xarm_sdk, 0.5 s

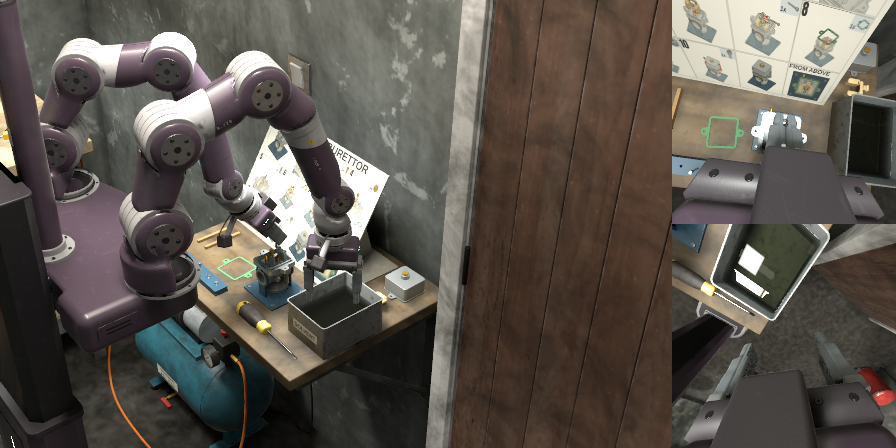R 372 -271 184, 1 0 -100, 70 -71 1, 79. L 438 1 145, 58 0 -82, 0 -100 0, 4. Base. Camera -500 -1341 1255, 53 64 -55, 77 -63 0
right.set_servo_cartesian([372.1, -271.1, 183.7, 179.7, -0.3, 44.8])
right.set_gripper_position(719)
left.set_servo_cartesian([437.9, 0.9, 145.4, -179.7, -35.3, -0.4])
left.set_gripper_position(34)
base.move(0.0, 0.0, 0.0)

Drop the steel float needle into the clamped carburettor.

right.set_servo_cartesian([372.5, -271.4, 183.5, 179.7, -0.2, 44.8])
left.set_servo_cartesian([439.9, 0.0, 139.2, -179.7, -35.4, -0.3])
left.set_gripper_position(43)
